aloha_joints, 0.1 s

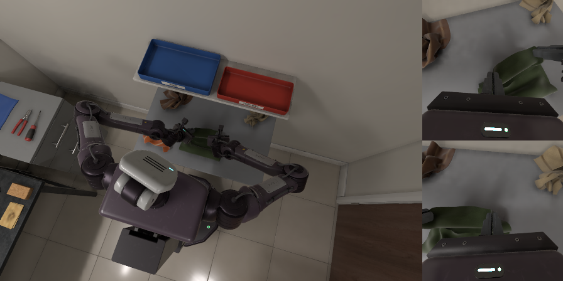R joints 60 49 -104 117 -20 -55 106, 446 -97 840, 58 15 -80, 25 -97 0, 2. L joints 65 45 -109 118 -19 -50 102, 426 48 850, 54 -28 -79, -44 -90 1, 3. Torso joints 778. Base. Camera 66 -163 2041, 27 8 -96, 27 -96 0
[1.134, 0.785, -1.905, 2.068, -0.326, -0.879, 1.773, 0.02, 1.043, 0.855, -1.810, 2.036, -0.349, -0.952, 1.850, 0.02, 0.778, 0.000, 0.000, 0.000]

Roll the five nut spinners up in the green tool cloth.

[1.126, 0.812, -1.969, 2.147, -0.225, -0.951, 1.711, 0.03, 1.049, 0.891, -1.871, 2.129, -0.281, -1.029, 1.826, 0.03, 0.778, 0.000, 0.000, 0.000]
